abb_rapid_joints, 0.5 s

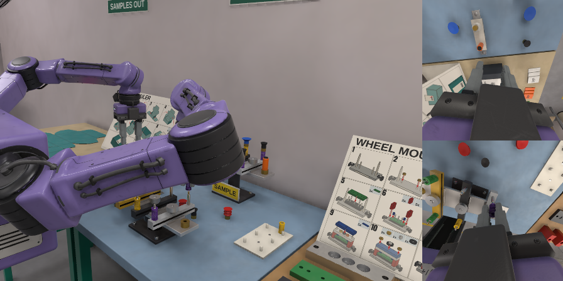R joints 123 53 72 113 -33 -111 60, 447 -194 149, 0 0 -100, 54 -84 0, 14. L joints 125 38 69 98 -29 -107 -17, 493 147 171, 0 -1 -100, -96 27 0, 38. Torso joints 676. Base. Camera -80 -779 477, 69 67 -27, 70 -71 4
T_ROB_R: MoveAbsJ [122.7,52.8,72.4,112.7,-32.9,-110.9,60.5], vmax, fine, tool0;
T_ROB_R: g_MoveTo 13.8;
T_ROB_L: MoveAbsJ [125.4,38.3,68.8,98.1,-28.6,-107.2,-17.1], vmax, fine, tool0;
T_ROB_L: g_MoveTo 38.1;
Set_torso [676.2];
Set_base [0.0,0.0,0.0];

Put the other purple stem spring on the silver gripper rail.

T_ROB_R: MoveAbsJ [119.5,53.5,71.1,114.6,-38.6,-106.4,59.0], vmax, fine, tool0;
T_ROB_R: g_MoveTo 0.0;
Set_base [0.2,0.0,0.0];
